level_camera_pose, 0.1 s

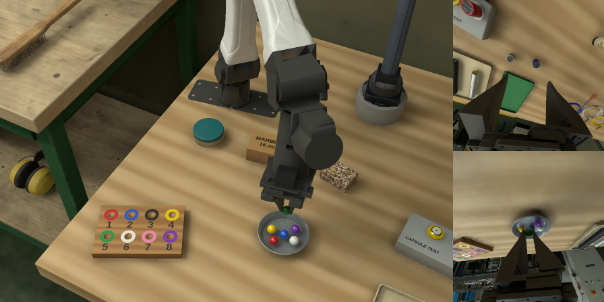R 97 756 552, -10 92 -37, 95 -2 -31, 15. L 469 693 370, 0 100 1, 97 0 -23, 75. Camera 804, -1 74 67, 100 1 0
R524689388490592463595498469015 L617673342500600501597500477075

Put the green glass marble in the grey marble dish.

R524690388488592462595499469012
